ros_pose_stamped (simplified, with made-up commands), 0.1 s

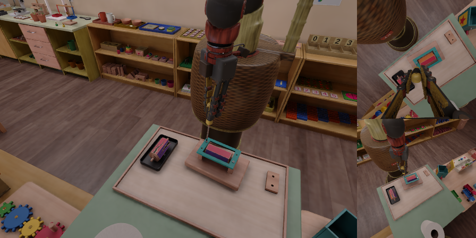R 381 33 939, -1 0 -100, 54 84 -1, 24. Camera 853 170 1312, -67 -36 -65, -47 88 0
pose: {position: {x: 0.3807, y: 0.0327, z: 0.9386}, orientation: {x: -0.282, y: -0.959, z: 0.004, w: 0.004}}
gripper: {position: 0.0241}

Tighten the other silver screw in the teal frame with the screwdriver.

pose: {position: {x: 0.3802, y: 0.0320, z: 0.9382}, orientation: {x: -0.015, y: -1.000, z: 0.002, w: 0.006}}
gripper: {position: 0.0153}
